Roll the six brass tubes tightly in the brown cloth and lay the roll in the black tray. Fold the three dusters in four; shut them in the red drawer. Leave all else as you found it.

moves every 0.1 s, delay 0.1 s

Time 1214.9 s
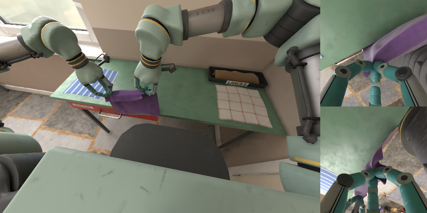C556 R488585328478597512478507403000t500494647i509505646m494502647e570515309 L444593330524597496597476492000t500508647i509496646m495501644e373541289 E510556

R509510537502500502500 L508506534
R509512536502501503500 L507507534
R508514536502501503500 L507509533
R508514535502501504500 L507510532
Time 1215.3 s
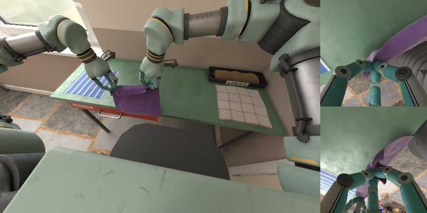C556 R490588340476596513477508403000t500494647i509505646m494502647e571520310 L446595341524597495597476492000t500508647i509496646m495501644e378540296 E510556

R508514535 L507511532
R508515535502500503500 L507511532
R508517535502500503500 L507513532
R508518534502500504500 L507514531
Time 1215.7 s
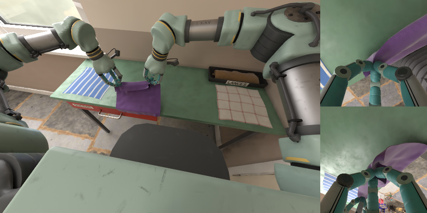C556 R492593351473595515477508403000t500494647i509505646m494502647e572526312 L448599351524597495597476492000t500508647i509496646m495501644e383541303 E510556

R508520532503501504500 L506516531
R508521532503501504500 L506517530
R507522531503501503500 L506517530
R507523531503501503500 L506517529
